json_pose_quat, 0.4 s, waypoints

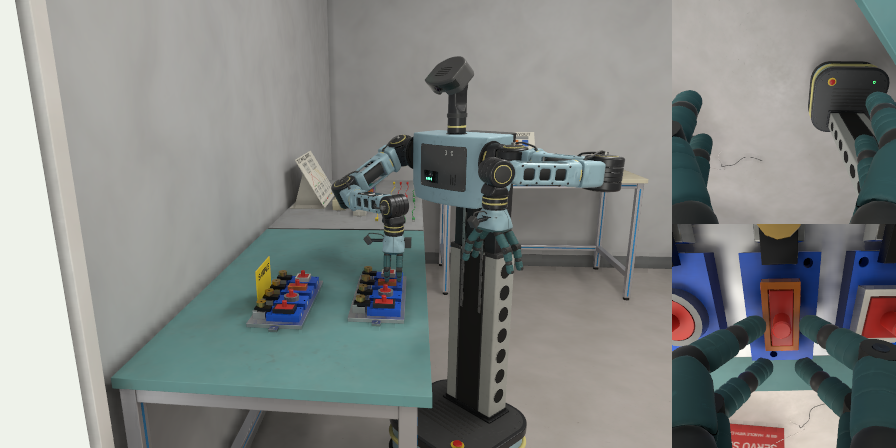R 375 45 60, 0 -2 -100, -71 -70 2, 23, tips 19 -20 131, 19 19 131, -19 16 131, -19 -17 131. L 373 400 199, 0 0 -100, 0 -100 0, 112, tips 19 66 131, 19 -66 131, -19 -66 131, -19 66 131. Base. Camera 1412 1162 621, -57 -78 -25, -80 60 -3
{"right": {"position": [0.375, 0.045, 0.060], "rotation": [0.010, 0.923, -0.385, 0.002], "gripper": 0.023, "thumb": [0.019, -0.020, 0.131], "index": [0.019, 0.019, 0.131], "middle": [-0.019, 0.016, 0.131], "ring": [-0.019, -0.017, 0.131]}, "left": {"position": [0.373, 0.400, 0.199], "rotation": [0.000, 1.000, 0.001, -0.001], "gripper": 0.112, "thumb": [0.019, 0.066, 0.131], "index": [0.019, -0.066, 0.131], "middle": [-0.019, -0.066, 0.131], "ring": [-0.019, 0.066, 0.131]}, "base": [0.000, 0.000, 0.000]}

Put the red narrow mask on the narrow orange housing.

{"right": {"position": [0.375, 0.044, 0.067], "gripper": 0.036, "thumb": [0.019, -0.031, 0.131], "index": [0.019, 0.031, 0.131], "middle": [-0.019, 0.031, 0.131], "ring": [-0.019, -0.030, 0.131]}}
